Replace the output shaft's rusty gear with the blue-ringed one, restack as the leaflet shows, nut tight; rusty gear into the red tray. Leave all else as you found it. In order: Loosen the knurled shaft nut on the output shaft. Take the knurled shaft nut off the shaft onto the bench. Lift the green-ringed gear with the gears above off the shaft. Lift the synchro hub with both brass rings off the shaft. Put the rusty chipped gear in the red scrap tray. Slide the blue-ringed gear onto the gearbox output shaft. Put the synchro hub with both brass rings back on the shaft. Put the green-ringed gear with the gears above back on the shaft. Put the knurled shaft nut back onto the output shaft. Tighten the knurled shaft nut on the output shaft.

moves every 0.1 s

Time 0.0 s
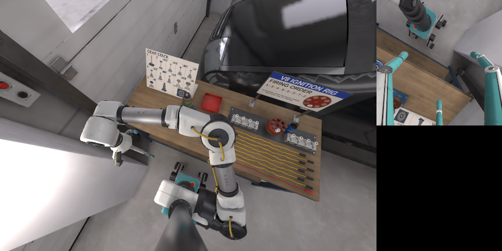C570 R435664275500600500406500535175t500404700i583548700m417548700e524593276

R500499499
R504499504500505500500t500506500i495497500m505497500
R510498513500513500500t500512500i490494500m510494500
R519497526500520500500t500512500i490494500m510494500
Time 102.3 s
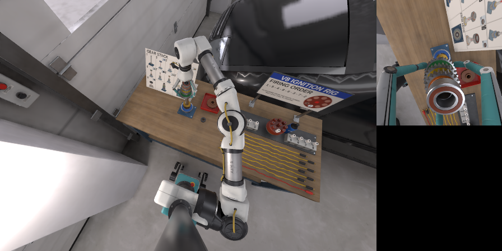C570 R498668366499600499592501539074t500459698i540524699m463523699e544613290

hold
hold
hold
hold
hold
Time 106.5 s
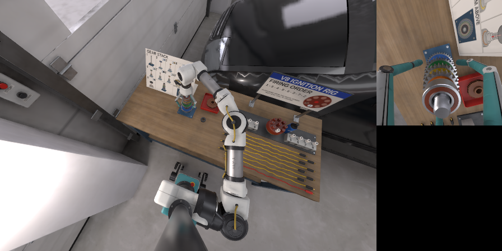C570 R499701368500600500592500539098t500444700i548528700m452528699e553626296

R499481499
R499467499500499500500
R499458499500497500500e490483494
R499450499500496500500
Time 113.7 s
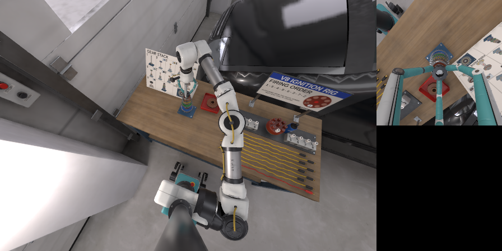C570 R499674368500600500512500599035t500477698i521512699m480512698e546619294

R499505499500524500500
R499504499500523500500
R499502498500516500500e499500501
hold
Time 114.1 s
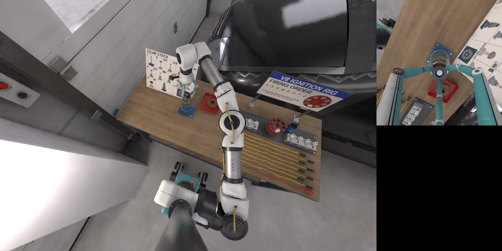C570 R499676369500600500534500594035t500477698i522512699m480512698e547619294

hold
R499499499
hold
hold
R499499499500523500500t500519494m526483489
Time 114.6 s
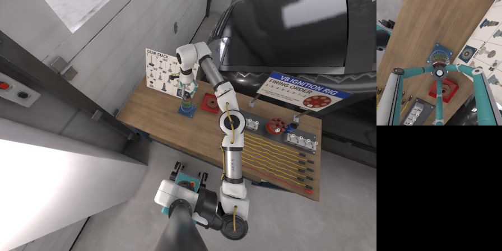C570 R499676369500600500536500593035t500477698i522512699m480512698e547619294

R499499499500546500500
R499499499500563500500
R499499499500568500500
R499499499500569500500
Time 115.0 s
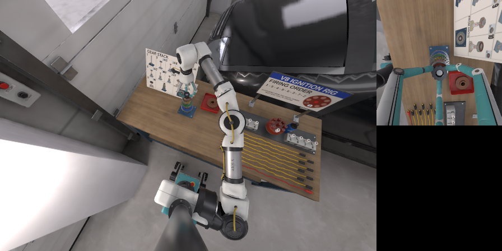C570 R499676369500600500587500549035t500477698i522512699m480512698e547618294

R499499499500570499500
R500499499500570499500
R500499498500570500500e498497498
R500499498501570500500
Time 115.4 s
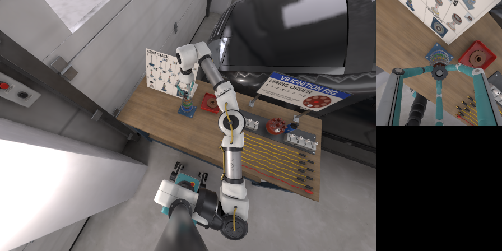C570 R500676369500600500595500470035t500476698i521511698m480512698e547618294

R500499498501570500500
R500499499500570500500
R500499499500570500500i472486489m525484490
R500499498500571500500
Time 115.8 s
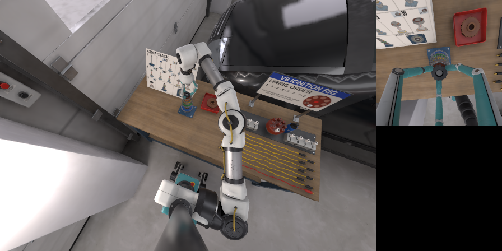C570 R500676369500600500544500410035t500476698i521512698m479511698e547616293

R500499498500571500500
R500499498500570500500
R500499498500570500500
R500499498500570500500e496498499
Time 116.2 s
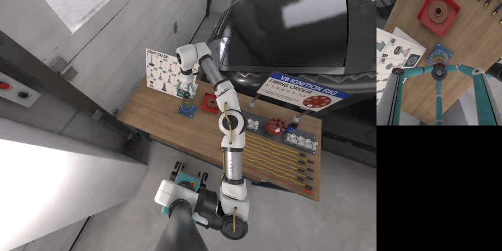C570 R500676369500600500465500406035t500476698i521512698m479511698e547615293

R500499498500570500500
R500499498500570500500
R499499498500570500500
R499499498500570500500
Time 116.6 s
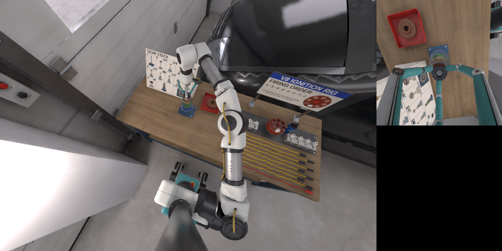C570 R500676369500600500408500461035t500477698i521512698m479511698e546613291

R499499498500570500500
R499499498500570500500
R499499498500570500500t500515496i480488493m520489493
R499499498500571500500t500505499i493496498m507496498e495497498
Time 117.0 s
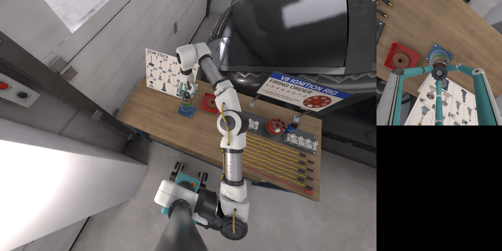C570 R499676369500600500408500540035t500476698i521512698m479511698e545612291

R499499498500567500500t500499500i501500500m499500500
R499499498500548500500t500499500i501501500m499500500
Rt500498500i501501500m499500500
Rt500498500i502502500m499500500
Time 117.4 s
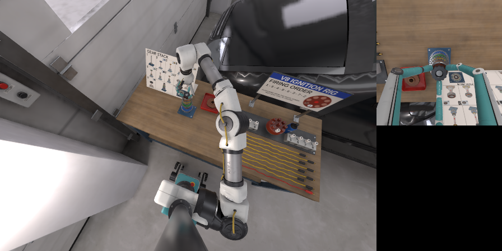C570 R499676368500600500439500579039t500474699i523513699m477513699e544610290

Rt500494500i504503500m495502500
Ri505503500m494503500
Rt500495501i504502501
R500499499501495500500m498502501
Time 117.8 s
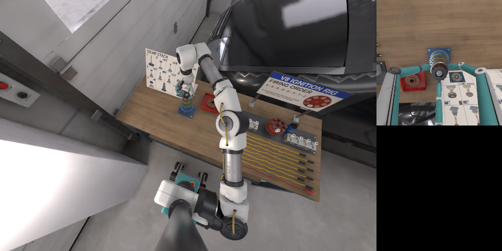C570 R499676368500600500441500581053t500467699i528516699m471516699e544610290

R500499499500476500500i501501501
R499499499500454500500
R499500499500438500500
R499500499500432500500
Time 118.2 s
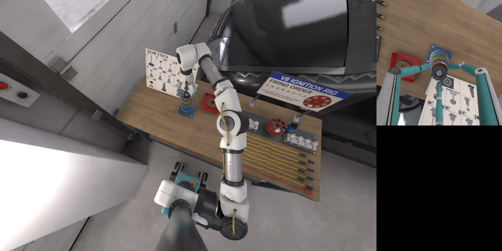C570 R499676369500600500409500541054t500467700i529517700m471517700e545611291

R499499498500430500500
R499499498500430499500
R499499499500429499500
R499499499500429500500
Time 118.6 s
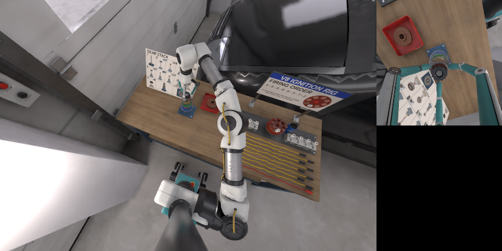C570 R500676369500600500408500461054t500467700i529517700m471517700e545613292

R499499499500429500500
R499499499500429500500
R499499499500429500500
R499499499501430500500
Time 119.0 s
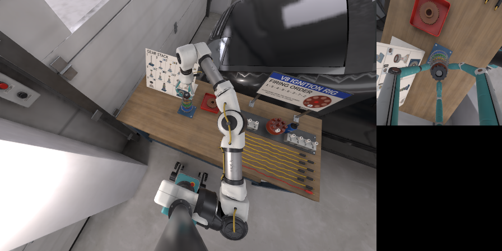C570 R499676369500600500466500406054t500467700i529517700m471517700e546615292

R499499498501430500500
R499499498500429500500e498503501
R499500499500429499500
R499499499500429499500
